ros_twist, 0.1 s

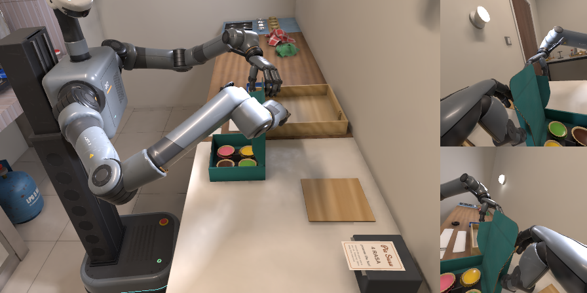R 612 -253 216, -4 52 -85, 73 60 33, 54, tips 16 11 123, 27 82 125, 6 82 125, -16 82 121. L 632 -47 219, -14 -50 -86, -59 73 -33, 55, tips 17 -11 123, 27 -82 125, 6 -82 124, -16 -82 121. Base. Camera 478 -1053 712, 0 82 -57, 100 -5 -8

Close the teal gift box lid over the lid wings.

right_twist: {linear: {x: -0.041, y: 0.058, z: -0.018}, angular: {x: 0.01, y: -0.04, z: 0.02}}
right_gripper: {position: 0.055}
right_thumb: {thumb_x: 0.000, thumb_y: 0.000, thumb_z: 0.000}
right_index: {index_x: 0.000, index_y: 0.000, index_z: 0.000}
right_middle: {middle_x: 0.000, middle_y: 0.000, middle_z: 0.000}
right_ring: {ring_x: 0.000, ring_y: 0.000, ring_z: 0.000}
left_twist: {linear: {x: -0.051, y: -0.045, z: -0.015}, angular: {x: -0.01, y: -0.05, z: 0.00}}
left_gripper: {position: 0.055}
left_thumb: {thumb_x: 0.000, thumb_y: 0.000, thumb_z: 0.000}
left_index: {index_x: 0.000, index_y: 0.000, index_z: 0.000}
left_middle: {middle_x: 0.000, middle_y: 0.000, middle_z: 0.000}
left_ring: {ring_x: 0.000, ring_y: 0.000, ring_z: 0.000}
cmd_vel: {linear: {x: 0.000, y: 0.000}, angular: {z: 0.00}}
